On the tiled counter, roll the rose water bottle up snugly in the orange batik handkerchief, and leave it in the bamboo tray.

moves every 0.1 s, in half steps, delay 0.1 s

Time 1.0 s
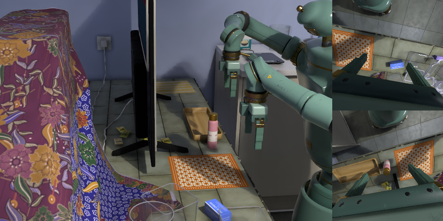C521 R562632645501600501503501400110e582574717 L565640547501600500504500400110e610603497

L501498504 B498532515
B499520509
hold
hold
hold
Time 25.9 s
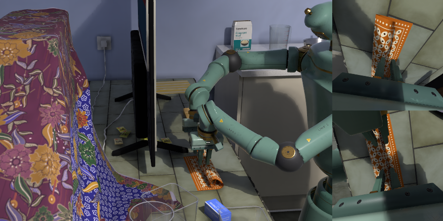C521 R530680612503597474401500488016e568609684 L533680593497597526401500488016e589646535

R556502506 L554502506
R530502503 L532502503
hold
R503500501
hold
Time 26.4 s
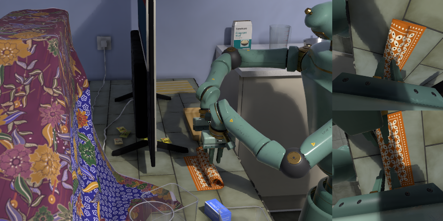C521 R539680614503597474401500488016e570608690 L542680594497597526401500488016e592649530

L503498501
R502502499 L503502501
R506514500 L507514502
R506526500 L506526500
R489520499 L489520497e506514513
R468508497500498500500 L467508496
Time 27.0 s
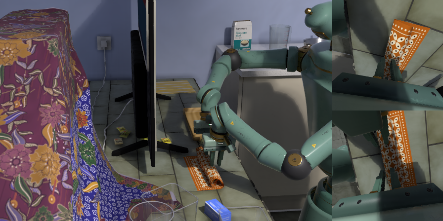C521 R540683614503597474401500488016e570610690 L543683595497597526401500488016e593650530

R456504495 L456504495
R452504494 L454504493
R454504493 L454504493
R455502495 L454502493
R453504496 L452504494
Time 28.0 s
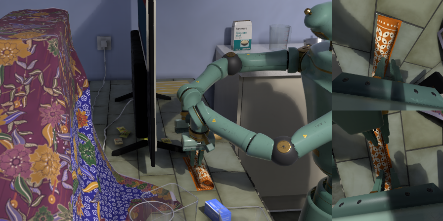C521 R523680611504597474401500487016e567611678 L526680592497597526401500488016e586643539

R550502505 L552502507
R526502502 L526502502
R511500501 L509502501
hold
hold
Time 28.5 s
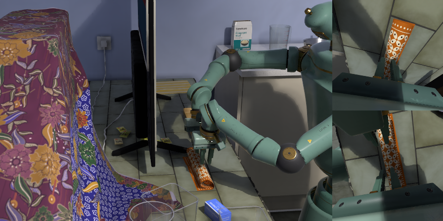C521 R531680612503597474401500487016e569609685 L534680594497597526401500488016e589647534

L502498499
R500502500 L502500499
R504514501500502500500 L504514499
R504526501 L502526499500502500500
R489522499500502500500 L487520498
R470508497 L470506497
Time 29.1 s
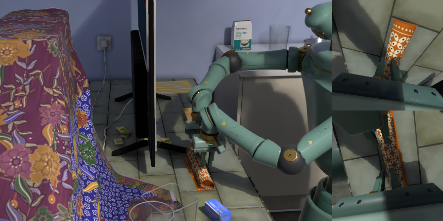C521 R532683612503597474401500488016e569610685 L534683593497597526401500488016e590648534

R458504494 L459506496
R456504495 L456506495
R456506495 L456506495
R456504495 L456504495
R456504495 L456504495
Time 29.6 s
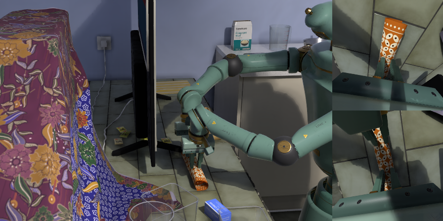C521 R521683611503597474401500488016e568612677 L524683592497596526401500489016e586644540

R459502496 L458502494
R476488497 L476488497
R496472499501500502540 L496470493
R515466502501500502540 L517456467
R525474499503500501540 L533456437501500502540
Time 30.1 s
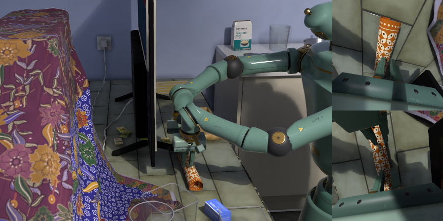C521 R515680610503597474401500488034e567612670 L518679590497597526401500489016e583638544

R521490481515500502519 L550466426500500500540
R513500462528500502500 L563472432499500498540
R512504457532500503500 L576476441499500498511
R509502462528500504500 L582478447e543514417
R507502475520500502500 L586480452
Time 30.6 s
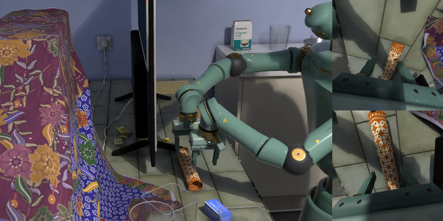C521 R519679603501600494401500488068e568607657 L535671572496597526401499488060e593643518

R504500486513500502500 L586482454
R503500495 L586482452
L586482452
L574484460
L558488470
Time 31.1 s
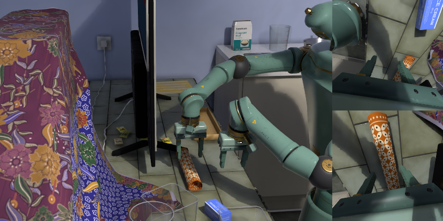C521 R520679601500600500401500488068e569607651 L554667561496597525401499488060e603642502

L533494484e523498478
L513498494
hold
hold
hold
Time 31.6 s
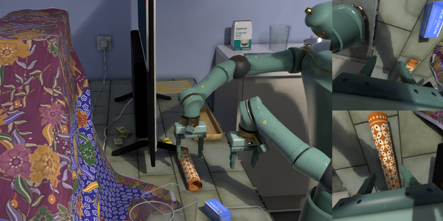C521 R520679601500600500401500488068e569607651 L560666558497597526401500488060e608641496

R498528501500498500500
R494556500500496500500
R496564499500496500500
R499544498
R502522499
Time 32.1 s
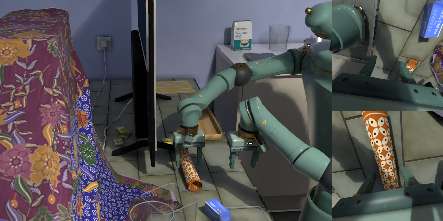C521 R519689601500600500401500486068e571614647 L560666558497597526401500488060e608640496

hold
R500500500
R500500500500500500461
hold
hold
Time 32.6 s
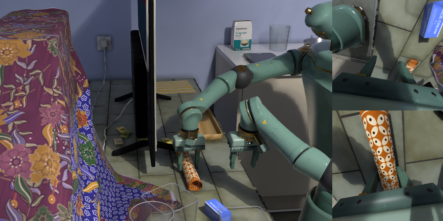C521 R519691601500600500401500486041e571616646 L560666558497597526401500488060e608640496

hold
R501492502
R502468506
R502438512
R507418529
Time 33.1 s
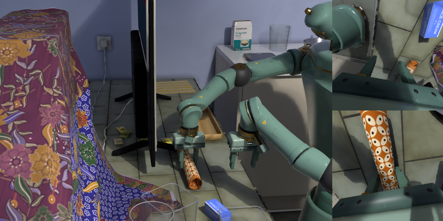C521 R519687602500600500401500486041e571614648 L560666558497597526401500488060e608640496

R511416549
R515438575500502500500
R518468597
R521488607499502498500
R521496609499502498500
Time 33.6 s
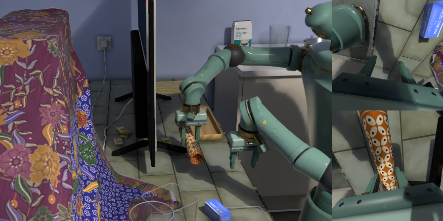C521 R522673619499600500401499487041e567600669 L560666558497597526401500488060e608640496

R521496609
R521498609502502499500
R519498609
R519498609502502499500
R521498609499504498500
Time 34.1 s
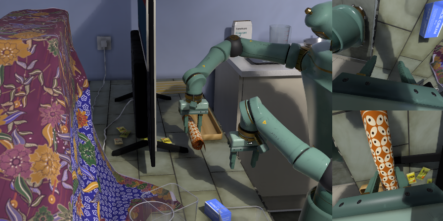C521 R527673647499600500401499488041e572596696 L560666558497597526401500488060e608640496

R521498609e543488579
R521498609
R521498607502502499500
R521498607
R521498609502502499500
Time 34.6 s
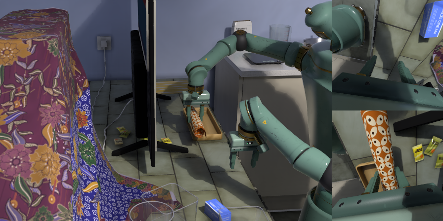C521 R532673674500600500400500491041e583594716 L560666558497597526401500488060e608640496

R521498609500502500500
R521500609
R521510607502502499500
R521522600502502499500
R515528581
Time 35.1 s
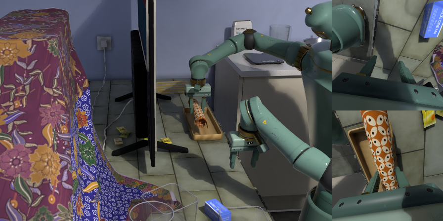C521 R537675702500600500400500492041e597596731 L560666558497597526401500488060e608640496

R511526557
R508514531e514516510
hold
L502498499
hold
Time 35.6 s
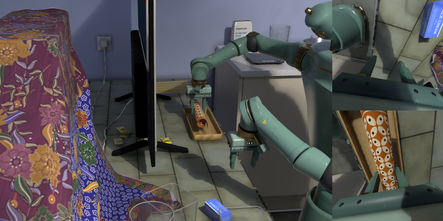C521 R538679713500600500400500492041e603600735 L560666558497597526401500488060e608640496

hold
R500498500
hold
R502498499
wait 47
R503520497
R507542496
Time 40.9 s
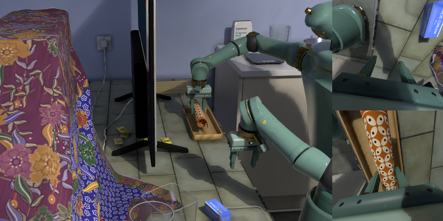C521 R538679712500600500400500492041e603600735 L560666558497597526401500488060e608640496

R513546496
R518532498
R521522500
R519516500
R513508500
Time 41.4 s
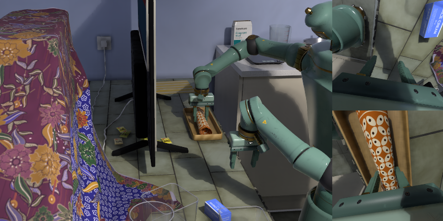C521 R542689712500600500400500492041e603604735 L560666558497597526401500488060e608640496

hold
hold
hold
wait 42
R500500500500500500521
hold
